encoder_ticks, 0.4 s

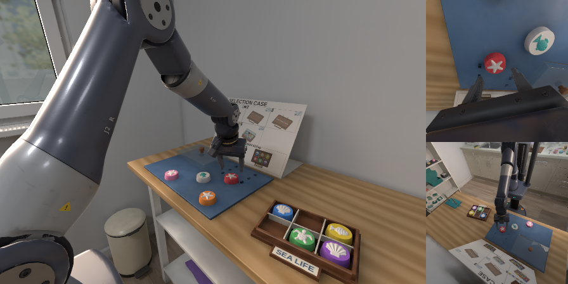R joints -15 44 78 7 39 -17, 607 169 65, 29 16 -94, -48 88 0, 63. Torso joints 499. Base. Camera 142 -275 388, 61 72 -33, 75 -66 -3
1872,2543,2939,2123,2494,1850,63,499,0,0,2048

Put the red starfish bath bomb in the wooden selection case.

1871,2572,2948,2126,2457,1850,63,499,0,0,2048
